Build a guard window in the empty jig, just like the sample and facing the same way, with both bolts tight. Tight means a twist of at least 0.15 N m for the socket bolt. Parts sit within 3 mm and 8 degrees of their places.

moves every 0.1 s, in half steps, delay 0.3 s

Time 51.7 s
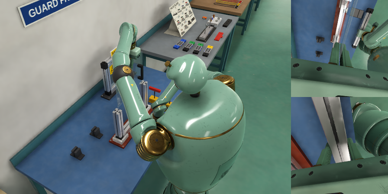C541 R515789498502600499587498451040e561703545 L475692527499600501588502452005e472651455

R501490498
hold
hold
hold
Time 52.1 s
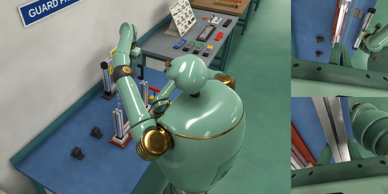C541 R515784498502600499587498451040e561701546 L475692527499600500588501452005e472651455

hold
L501496496
hold
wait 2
L502500497
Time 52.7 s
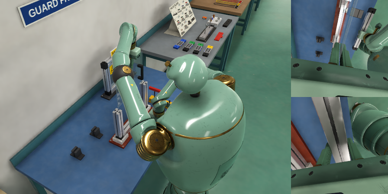C541 R515784498502600499587498451040e561701546 L475692527499600500588502452005e472651455

L502502497500502500500
L500502497498502499500
L500506497
L502510497
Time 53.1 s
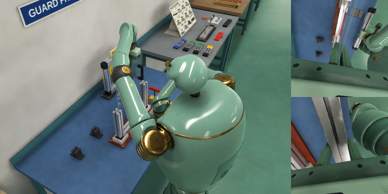C541 R515784498502600499587498451040e561701546 L475692527499600500588501452005e471651455

L501512496
L500514497
L500514497
L502510497
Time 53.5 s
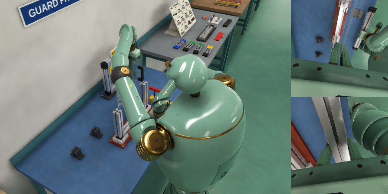C541 R515784498502600499587498451040e561701546 L475695527499600500587501451005e470653455

L501506498
hold
L502498497
hold
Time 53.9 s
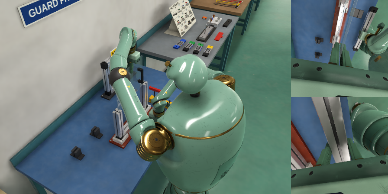C541 R515784498502600499587498451040e561701546 L475698527499600500587501451005e468654455

hold
L500508497
L500522497
L500544497
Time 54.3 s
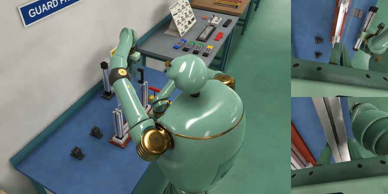C541 R515784498502600499587498451040e561701546 L475698527499600500587501451005e468654455

L500560497
L501574498
L500576497497500500500
L500578497
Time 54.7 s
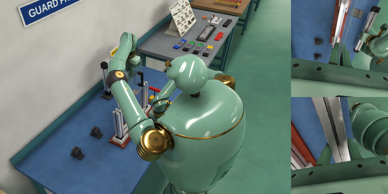C541 R515784498502600499587498451040e561701546 L475708527499600500587501451005e464659454

L500578497
L500580497
L500576497
L500570497
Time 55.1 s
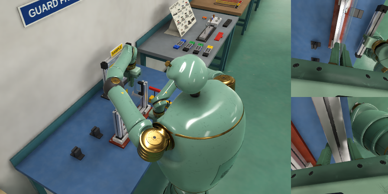C541 R515784498502600499587498451040e561701546 L475727527500600500587500451005e460670455

L500558497
L500544497
L500530497
L500516497
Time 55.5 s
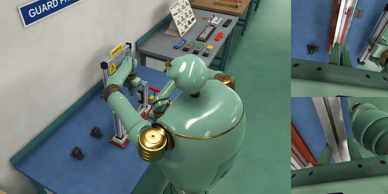C541 R515784498502600499587498451040e561701546 L475743527500600500587500451005e459679456

L500508497
L500502497
hold
hold
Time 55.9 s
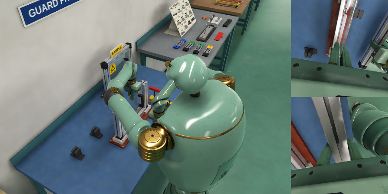C541 R515784498502600499587498451040e561701546 L475748527500600500587500451005e460682456

L500502497499500502528
hold
hold
L501500498
L501496498
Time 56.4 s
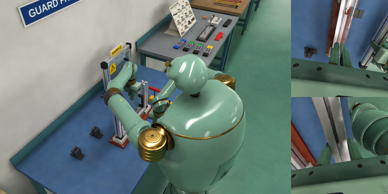C541 R515784498502600499587498451040e561701546 L475748526500600500587500451023e459683456

L501486498
L501474498
L501456496
L497442490500500500495
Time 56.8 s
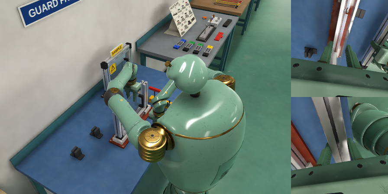C541 R515784498502600499587498451040e561701546 L475748526500600500587500451033e460682456

L488440470500496500500
R498494499 L478444450500490500500
R492482504 L466454430500486500500
R483466509 L456464413500484500500
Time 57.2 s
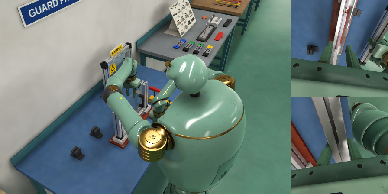C541 R515784498502600499587498451040e561701546 L474738525499600500588500452028e456675453

R472444516 L456468407500482500500
R460422525 L454466403498480499500
R454410530 L455468404498482499500
R453404531 L455468404498482499500
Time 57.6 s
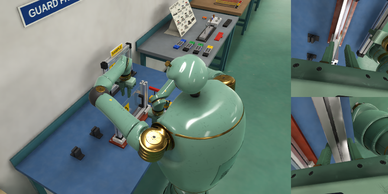C541 R513779499502600499587498451040e560696546 L465729509499600501592501462028e441668437

R451402530502498501500 L455468404498482499500
R451404530 L454468406497482500500
R450402532 L453468405497480500500
R449404533 L455468404498480499500
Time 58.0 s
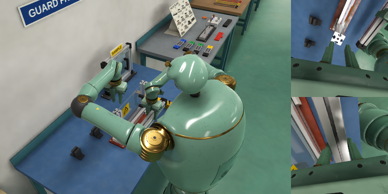C541 R502760506502600499587498451040e558683547 L455721489499600501597501475028e430665416

R443412534 L457468406498482499500
R439424536500500503500 L457470408498484499500
R435444538500498503500 L462474419498484499500
R438466538 L469478433498486499500
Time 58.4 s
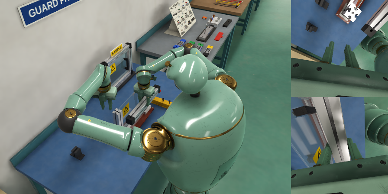C541 R491740514502600499588498452040e554671544 L444714469499600501599501489028e426663394

R452488529 L479484453498490499500
R471500518 L488490473
R487502510 L496494489499498502500
hold
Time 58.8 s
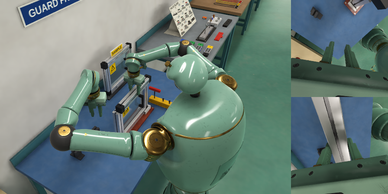C541 R477730523501600499588499453040e546668538 L435709452500600501600500500028e427663379

hold
hold
hold
R501496498
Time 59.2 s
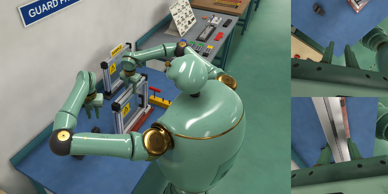C541 R474731525501600500588499453040e544668538 L434708450499600501600501502028e427663378

R501500498
R501504498
R501508498500502500500
R501512498
R503512500
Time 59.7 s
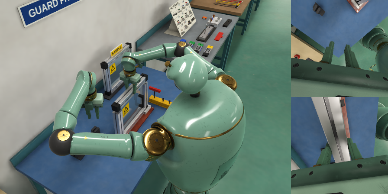C541 R474732524501600500588499453040e544669538 L434708450499600500600501502028e427663378

R503508500
R501502498
hold
L501500498
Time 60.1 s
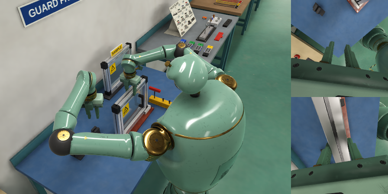C541 R474736525501600500588499452040e544671538 L434708450499600500600501502028e427663378

hold
R501502498500500500526
hold
hold
hold
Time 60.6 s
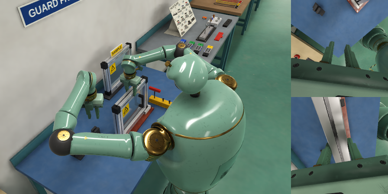C541 R474736525501600500588499452051e544671538 L434708450499600500600501502028e427663378

hold
R501488498 L501498498
R503474500
R507458501
R515448504500502500462
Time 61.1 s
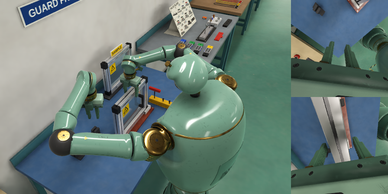C541 R474736524501600500588499452066e544671538 L434708450499600500600501502028e427663378

R537454511500508500500
R559470518500514500500
R579492529500520500500e578502540
R590514535500524500500
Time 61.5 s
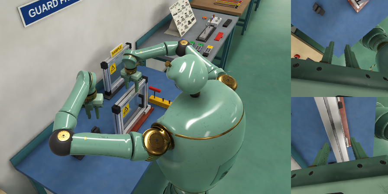C541 R478726526501600500586499449028e549665539 L434708450499600501600501502028e427663378

R592536539500524500500
R584548542500524500500
R574560545501522498500
R568568546500518497500
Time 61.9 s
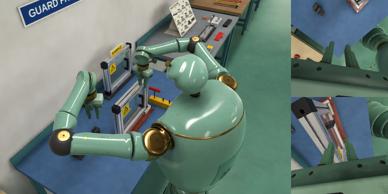C541 R497728533500600500577500436028e567667548 L434708450499600501600501502028e427663378

R561572548498516499500
R557574550500514500500
R557578550500512500500
R555578550502512501500
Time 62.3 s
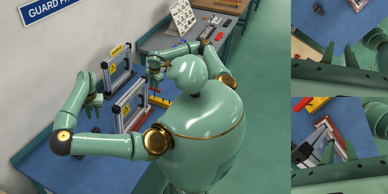C541 R512743543500600500566500425028e582675552 L434708450499600501600501502028e427663378

R552576551503510500500
R552576551501510498500
R550576549500510500500
R547574550502508501500
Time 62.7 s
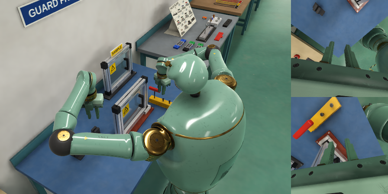C541 R524760554500600500560500420028e593684552 L434708450499600501600501502028e427663378

R544566544502506501500
R534552534500506500500
R523534523
R513518513502502501500
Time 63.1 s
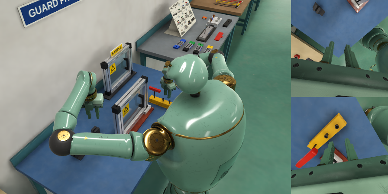C541 R535777564500600500554500416028e599691551 L434708450499600501600501502028e427663378

hold
R502500501
hold
hold
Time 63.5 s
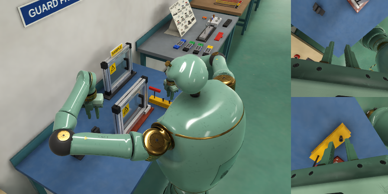C541 R538782567500600500552500415028e600693551 L434708450499600500600501502028e427663378

hold
hold
R498498499
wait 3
R500502497
R499508494
R499518494498500499500
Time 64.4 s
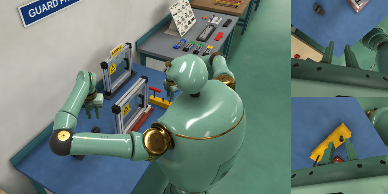C541 R538782567500600500553500415028e600693551 L434708450499600500600501502028e427663378

R502524494
R502530494
R500528497
R500520497
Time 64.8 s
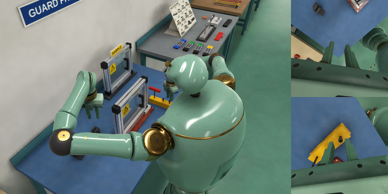C541 R538786566501600500553499415028e599695551 L434708450499600500600501502028e427663378

R501512498
hold
hold
R500498500500500500472
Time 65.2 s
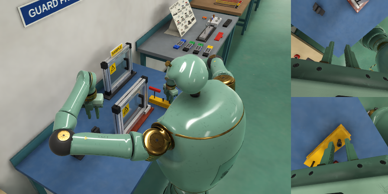C541 R538790566501600500553499415028e597698551 L434708450499600500600501502028e427663378

hold
hold
hold
hold
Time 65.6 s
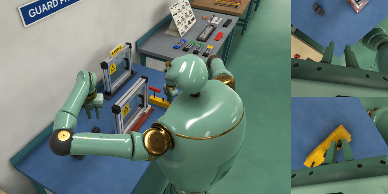C541 R538791566501600500553499415012e597698551 L434708450499600500600501502028e427663378

R501492498
R501484498
R500468500
R500452500
R501448498
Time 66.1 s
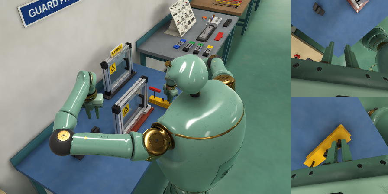C541 R538789566501600500553499415012e598697551 L434708450499600500600501502028e427663378

R503456500
R500476500
R500492500
R500498500
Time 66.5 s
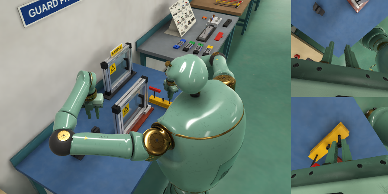C541 R538779566500600500553500415012e601692551 L434708450499600500600501502028e427663378

hold
R500498497
R493492489
R483482476500498500500
R469468458500496500500
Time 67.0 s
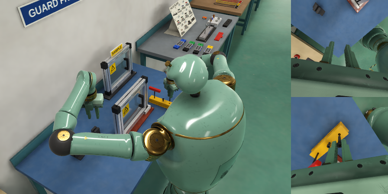C541 R538778566501600500553499415012e601692551 L434708450499600500600501502028e427663378

R459454442500494500500
R450446433500494500500
R447442431498494499500e455472506
R445440431498492499500
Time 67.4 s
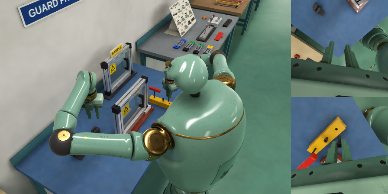C541 R533773559500600500554500416012e598689552 L434708450499600500600501502028e427663378

R445438431500490500500
R445436431499490502500
R445436434497492500500
R442434434499492502500
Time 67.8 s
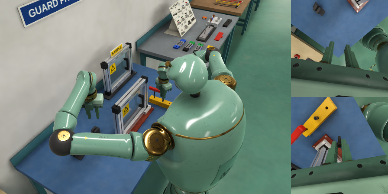C541 R521760544501600500559500419012e587683553 L434708450499600500600501502028e427663378

R442436434500490500500
R442436437500490500500
R441434439499490502500
R438436439499488502500
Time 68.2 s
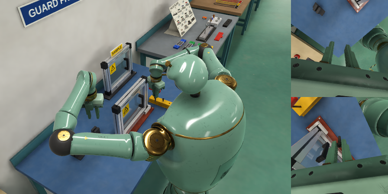C541 R508746530500600500564500423012e573676551 L434708450499600500600501502028e427663378

R437436441499486502500
R437438441500486500500
R434440441499486502500
R429444442499486502500
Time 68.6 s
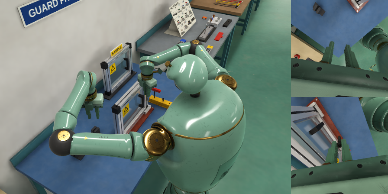C541 R494732517500600499571500429012e558669545 L434708450499600500600501502028e427663378

R426450442499484502500
R422462441500482503500
R419476444500482503500
R426490452500482503500
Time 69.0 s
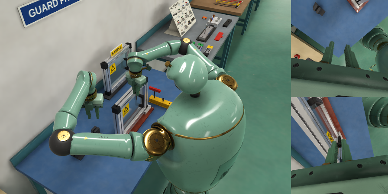C541 R478719505500600499578499437012e542661534 L434708450499600500600501502028e427663378

R437502461500484503500
R457508477500490503500
R474510488500494503500
hold
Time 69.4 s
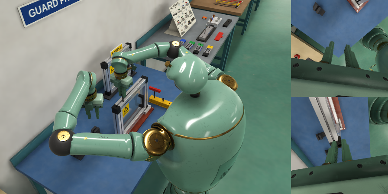C541 R461714493500600499586500449012e528660518 L434708450499600500600501502028e427663378

hold
hold
hold
hold
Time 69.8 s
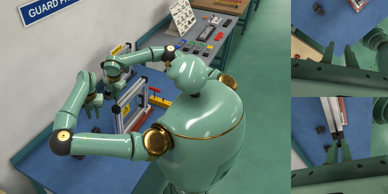C541 R456716491499600499588501452012e525661515 L434708450499600500600501502028e427663378

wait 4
R500500503
R499502504
R498506503500500497500
R498506503
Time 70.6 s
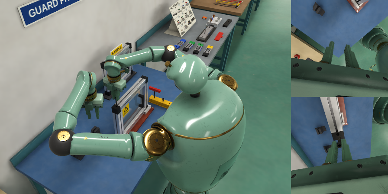C541 R456716491499600499588501452012e525661516 L434708450499600500600501502028e427663378

R498508503
R500510503
R502516501
R500522500
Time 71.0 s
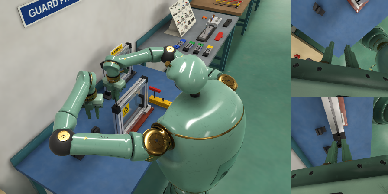C541 R456718492500600499588499452012e524662515 L434708450499600500600501502028e427663378

R501528498
R501530498
R500530500
R502530501
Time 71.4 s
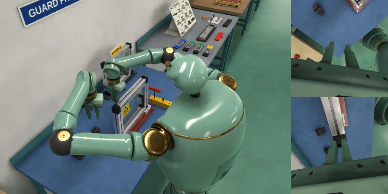C541 R456723492500600499588499452012e524665516 L434708450499600500600501502028e427663378

R500524500
R501514498
hold
R502502501
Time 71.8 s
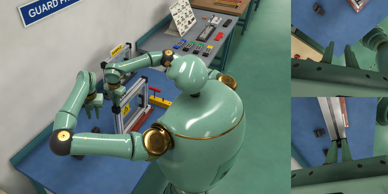C541 R455729492500600499588499452012e524669516 L434708450499600500600501502028e427663378

hold
hold
R500502500500500500516
hold
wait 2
